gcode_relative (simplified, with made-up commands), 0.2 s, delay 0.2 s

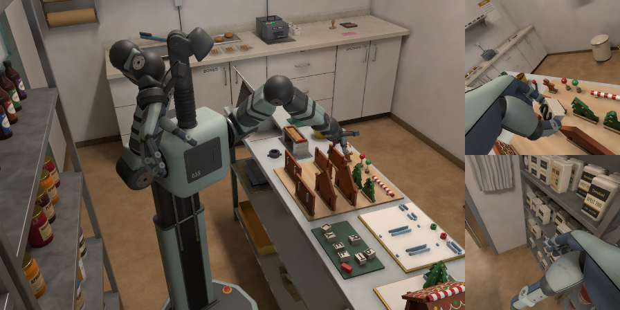R 483 -286 624, 60 29 -74, 26 -95 -16, 81, tips 13 -10 103, 18 89 104, 3 90 105, -11 90 102. L 300 542 216, 19 29 -94, 60 -79 -12, 17, tips 12 -19 104, 12 -60 105, 5 -38 53, -8 -36 47. Base. Camera 1103 -620 1048, -68 52 -53, 63 77 -6

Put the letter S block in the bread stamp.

T2 G91 G1 X-33.7 Y28.9 Z-2.3 A5.1 B3.1 C-5.1 S2.0
